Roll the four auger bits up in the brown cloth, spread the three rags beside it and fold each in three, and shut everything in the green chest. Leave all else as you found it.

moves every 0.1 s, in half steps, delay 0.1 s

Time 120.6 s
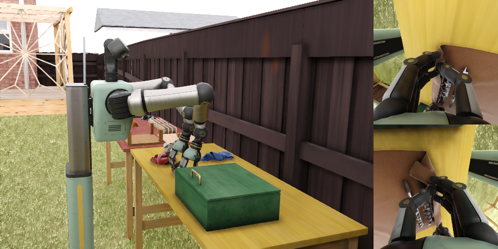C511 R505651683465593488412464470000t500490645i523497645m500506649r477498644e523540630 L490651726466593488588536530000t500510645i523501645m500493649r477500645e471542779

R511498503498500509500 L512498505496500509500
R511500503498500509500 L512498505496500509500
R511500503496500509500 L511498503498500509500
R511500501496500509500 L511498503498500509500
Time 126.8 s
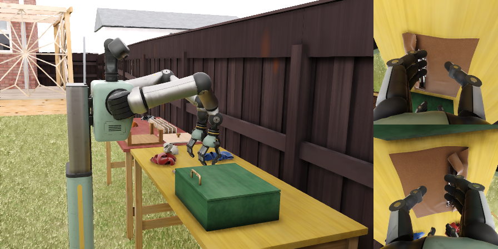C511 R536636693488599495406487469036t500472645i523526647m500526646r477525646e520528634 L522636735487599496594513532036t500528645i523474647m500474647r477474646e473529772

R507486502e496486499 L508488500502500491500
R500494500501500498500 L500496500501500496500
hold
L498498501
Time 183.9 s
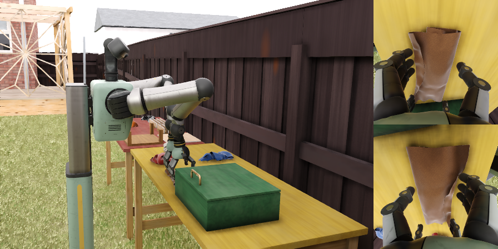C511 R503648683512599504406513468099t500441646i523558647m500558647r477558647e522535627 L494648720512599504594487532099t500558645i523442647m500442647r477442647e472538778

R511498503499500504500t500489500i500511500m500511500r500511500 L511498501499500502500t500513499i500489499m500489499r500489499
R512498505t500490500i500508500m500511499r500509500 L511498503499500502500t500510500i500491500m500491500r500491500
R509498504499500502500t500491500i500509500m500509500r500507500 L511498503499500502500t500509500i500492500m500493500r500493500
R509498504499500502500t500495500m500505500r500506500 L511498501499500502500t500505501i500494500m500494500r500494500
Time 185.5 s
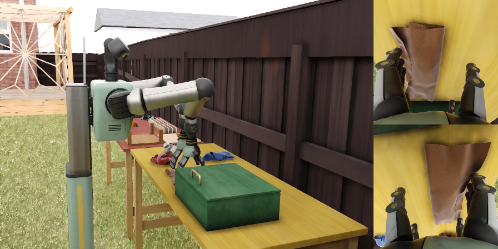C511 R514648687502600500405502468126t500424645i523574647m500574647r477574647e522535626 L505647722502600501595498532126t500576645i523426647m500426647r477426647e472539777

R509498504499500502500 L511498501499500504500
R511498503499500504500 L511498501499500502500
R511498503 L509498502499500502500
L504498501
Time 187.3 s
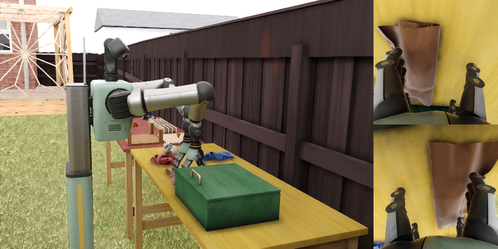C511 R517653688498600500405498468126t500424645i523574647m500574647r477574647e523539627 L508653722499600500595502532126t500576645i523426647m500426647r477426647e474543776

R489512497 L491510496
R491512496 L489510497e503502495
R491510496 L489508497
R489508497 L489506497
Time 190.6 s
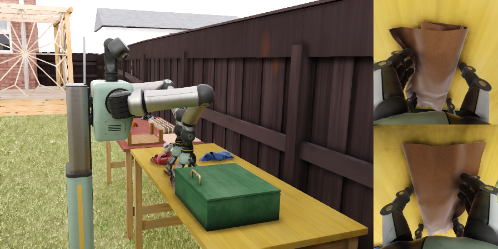C511 R507657685498600499405498468098t500439645i523556647m500555646r477556647e523541628 L498656719499600499595502532099t500561645i523445647m500445646r477445647e474545776

R504502501t500501500 L507502502t500497500m500501500
R504502501t500506500i500497500m500497500r500497500 L507504502t500494500i500503500m500503500r500503500
R504502501t500503500i500499500m500500501r500499500 L504504501t500498499i500501500m500501500r500501500
R504502501t500503500i500499500m500499500r500499500 L502504501t500498499
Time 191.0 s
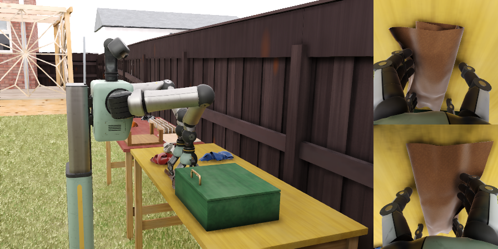C511 R509658686498600499405498468094t500442645i523554647m500554647r477554647e523542628 L500657719498600499595502532094t500557645i523446646m500446646r477446647e474545776

R502502501i500501500m500501500r500501500 Lt500499500i500499500m500499500r500499500
hold
L500498500
hold
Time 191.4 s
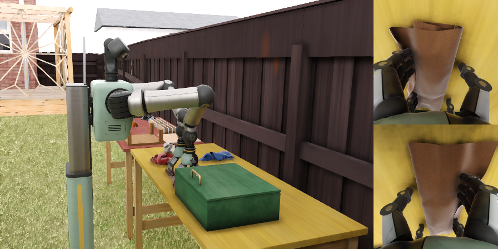C511 R509658686498600499405498468094t500443645i523555647m500555647r477555647e523542629 L500658719499600499595502532093t500557645i523445647m500446646r477445647e474546776

hold
R498500499502500499500 L498500499
L498502499
R498502499 L498504499
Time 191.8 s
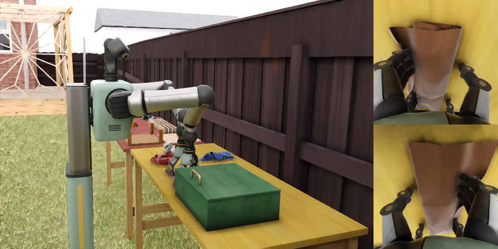C511 R509658686499600499405498468094t500443645i523555647m500555647r477555647e523543628 L500658719499600499595502532093t500556645i523445647m500446646r477445647e474546776

L498502501498498501500
L498500501
R498500501 L500500500500500500500
hold
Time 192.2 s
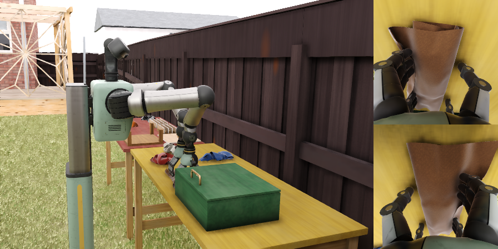C511 R509659686499600499405498468094t500443645i523555647m500555647r477555647e523543628 L500658719498600499595502532093t500556645i523445647m500446646r477445647e474546776

L498498499
hold
Rt500503500i500497500m500497500r500497500 Lt500497500i500503500m500503500r500503500
Rt500506500i500494500m500494500r500494500 Lt500494500i500507500m500507500r500506500
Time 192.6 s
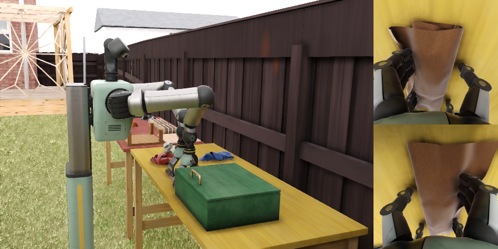C511 R509659686499600499405498468093t500443645i523555647m500554647r477555647e523543628 L500658719498600499595502532093t500556645i523446647m500446646r477446647e474546776

Rt500510500i500491500m500491500r500491500 Lt500490500i500510500m500510500r500510500
Rt500510500i500489500m500489500r500489500 Lt500490500i500511500m500511500r500511500
Rt500508500i500488500m500488500r500488500 Lt500492500i500505500m500506500r500505500
Rt500506500i500495500m500495500r500495500 Lt500494500i500505500m500504500r500505500
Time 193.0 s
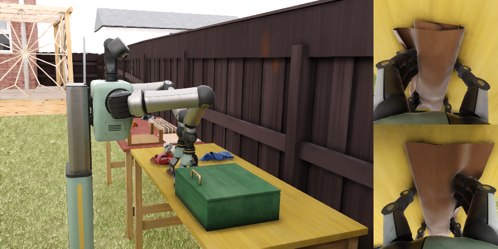C511 R509659686499600499405498468072t500453645i523543647m500543647r477543647e523543628 L500658719498600499595502532073t500547645i523456646m500457646r477456647e474546776

Rt500506500i500495500m500495500r500495500 Lt500503500i500502500r500502500
R499498498t500502500i500499500m500499500r500499500 Lt500498500i500505500m500505500r500505500
Rt500499500i500497500m500497500r500497500 Lt500493500i500507500m500508500r500508500
Rt500505500i500493500m500493500r500493500 Li500507500m500508500
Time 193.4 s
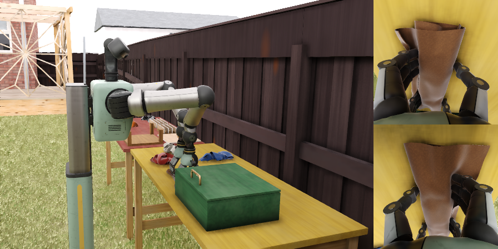C511 R509659686499600499405498468067t500455645i523540647m500540647r477540647e523543628 L500658719498600499595502532070t500546645i523460647m500459646r477458647e474546776

Rt500508499i500492499m500491499r500492499 Lt500491499i500506499m500508499r500508499
Lt500491499i500506499r500508499
Rt500510499i500494499m500492499r500493499
Ri500494499 Lm500507500
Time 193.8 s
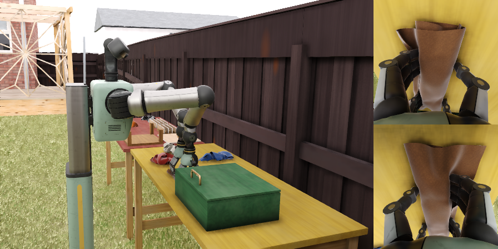C511 R509659686499600500405499468063t500456645i523535646m500536646r477536646e523543628 L500658719498600499595502532069t500547645i523461646m500461646r477459646e474546776

Ri500494500r500493500
R498500501501500502500i500495500r500494500 Lt500489500
Rt500508500i500496500r500495500
Rt500506500i500497500m500496500r500496500
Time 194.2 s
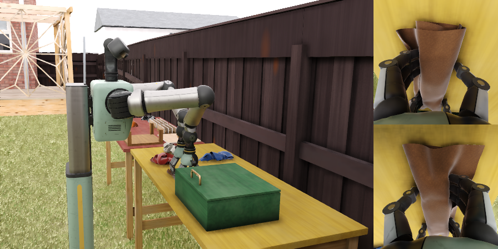C511 R509659686498600500405498468062t500456645i523534646m500535646r477535647e523543628 L500658719498600499595502532069t500547645i523462646m500461647r477460646e474546776

Rt500507500m500495500
Li500506500
R498500499
Rt500506500
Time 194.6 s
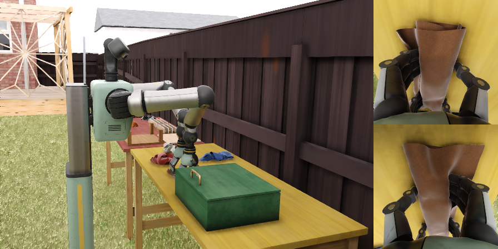C511 R509659686498600500405498468062t500455645i523533647m500535647r477535647e523543627 L500658719498600499595502532069t500548645i523462646m500461647r477460646e474546776

Ri500498500m500496500
hold
Rt500507499i500497499m500495499
Rt500511499i500495499m500494499r500494499
hold
Rm500493499
Rt500511499
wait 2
R498498501 L498498501
R498496501 L498496501
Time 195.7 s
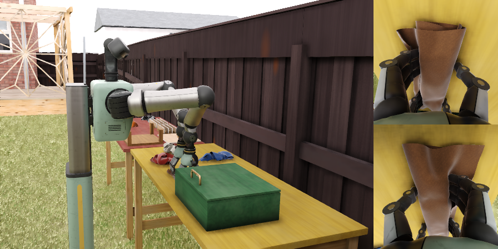C511 R509659686498600500405498468061t500455645i523533646m500534647r477534647e523543627 L500658719498600499595502532069t500548645i523462647m500461647r477460646e474546776

R498494501 L498494501
R498494501
R498494501499500498500t500511499 L500494500
R498494501r500494499 L499494498
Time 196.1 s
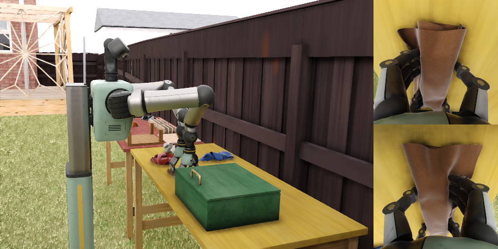C511 R509658686498600500405498468061t500456645i523533646m500534647r477534647e523542628 L500657719498600499595502532069t500547645i523462647m500461647r477460646e474546776

R498494501t500511499 L498494501502500499500
R498494501t500511499i500495499 L498496499m500507499r500507500
R499494498m500493499r500494499 L499496498t500490499r500507500
R498492499t500511499i500495499m500493499 L499494498t500490499i500505499r500507500
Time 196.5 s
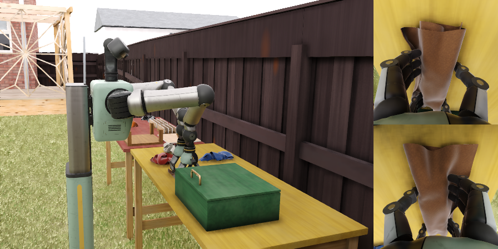C511 R509657686499600500405498468057t500458644i523531646m500533646r477533646e523541627 L500656719498600500595502532066t500545645i523464647m500462646r477461646e474545776

R498490501r500494499 L498492501t500490499i500505499m500507499
R498490499t500510499i500496500m500494499 L498492499t500490499i500505499r500507499
R496490499t500510499i500496500m500494499r500495500 L498492499t500490500i500505500m500507500r500507500
R496492499t500509499i500496500m500494500r500494500 L498492499t500490499i500505500m500507500r500507499
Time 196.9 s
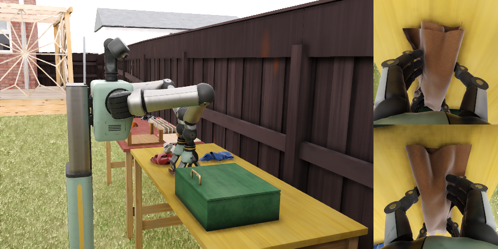C511 R510655686499600500405499468049t500463644i523527646m500529646r477529646e523540627 L500654719498600500595502532058t500542645i523468646m500466646r477465646e474543776

R498490499t500509499i500496500m500494500 L496490499t500490499m500507500r500507500
R498490501t500508499i500496500m500494500r500495500 L496490499t500490499i500504500m500507500r500507500
R498490501t500508499i500496500m500494499r500495499 L498492499t500491499i500504500m500506500r500507500
R498490501t500507499i500495500m500494499r500495499 L498492499t500491499i500505500m500506499r500507499
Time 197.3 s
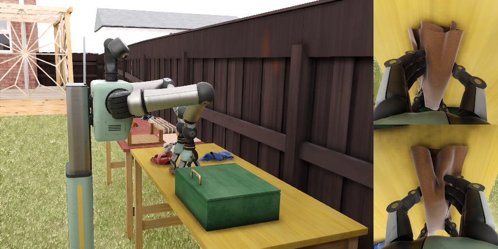C511 R509653686498600499405498468037t500469644i523523646m500524646r477524646e523539626 L500652719498600500595502532045t500535644i523472646m500472646r477470646e473542777

Rt500507499m500494499r500495499 Lt500492499i500505500m500506499r500507499
Rt500506499i500496500m500495500r500495500 Lt500492499i500505499m500506499r500506499
R498498499i500496500m500496500r500496500 L498498501t500494500i500505500m500505500r500505500
Rt500504500i500496500m500496500r500496500 Lt500494500i500505500m500505500r500505500
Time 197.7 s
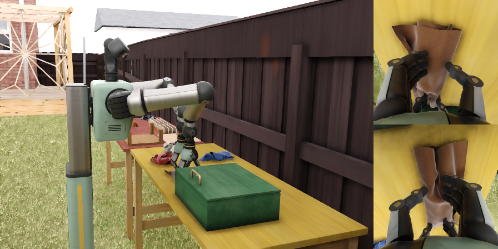C511 R509652686499600499405498468023t500476643i523518646m500518645r477518645e523538626 L500651719498600500595502532030t500526643i523478645m500479645r477478645e473542777

Rt500504500i500496500m500496500r500496500 Lt500501501i500500501m500499501r500500501
Rt500497502i500501501m500501501r500502501 Lt500499501i500502501m500502501r500502501
Rt500499502i500498501m500499501r500499501 Lt500498501i500503501m500503501r500503501
Rt500501502i500497501m500498501r500498501 Lt500497501i500504500
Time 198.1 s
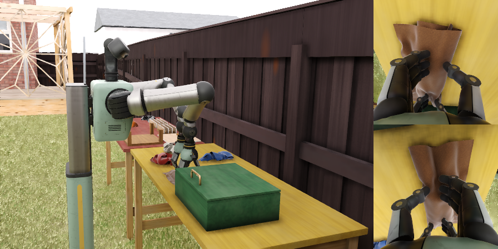C511 R509652686499600499405498468019t500478643i523516646m500515646r477516646e523538626 L500651719498600500595502532026t500524644i523481646m500481646r477480646e473542777

Ri500496500m500496501 Lt500497501i500505500m500505500r500505500
Rt500502500i500498500m500499500r500499500 Lt500499500i500502500m500502500r500502500
Rt500497500i500509500m500509500r500508500 Lt500503500i500493500m500492500r500493500
R498496499t500493500i500513500m500513500r500512500 Lt500507500i500488500m500488500r500489500
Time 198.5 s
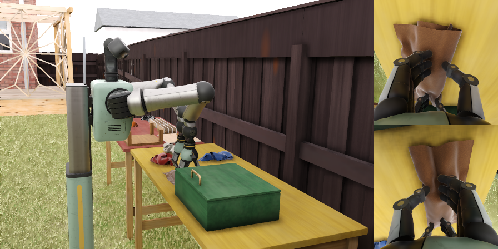C511 R509652686499600499405498468016t500479645i523513647m500513647r477514646e523538626 L500651719498600500595502532019t500521645i523485647m500485647r477484647e473542777

Rt500490500i500516500m500515500r500514500 L498496499t500510500i500486500m500486500r500486500
R498496501t500488500i500514500m500514500r500513500 Lt500512500i500487500m500487500r500487500
Rt500488500i500513500m500513500r500513500 Lt500512500i500487500m500487500r500488500
R498496501t500487500i500512500m500513500r500512500 L498498501t500513500i500488500m500488500r500488500
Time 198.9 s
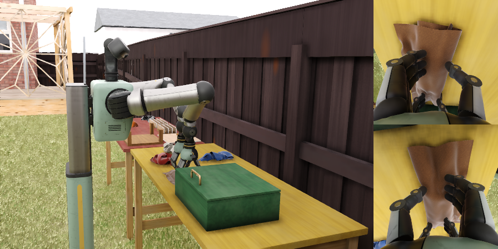C511 R509651686499600500405498468043t500469645i523530647m500530647r477530646e523538626 L500651719498600500595502532045t500532645i523470647m500470647r477469647e473542777

Rt500487500i500512500m500512500r500512500 L498496501t500513500i500488500m500488500r500488500
R498496499t500487500i500512500m500512500r500512500 Lt500513500i500488500m500488500r500488500
Rt500487500i500512500m500512500r500512500 Lt500513500i500488500m500488500r500488500
R498496499t500487500i500512500m500512500r500512500 L498498499t500513500i500488500m500488500r500488500
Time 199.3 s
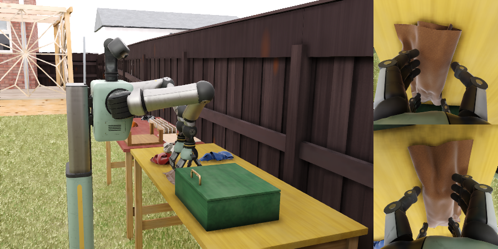C511 R509651686499600499405499468071t500455645i523544647m500544647r477544647e523538626 L500651719498600500595502532073t500545645i523455647m500455647r477455647e473541777

Rt500488500i500511500m500511500r500511500 L498496499t500511500i500490500m500489500r500489500
R500496500
hold
R498496499 L498498499
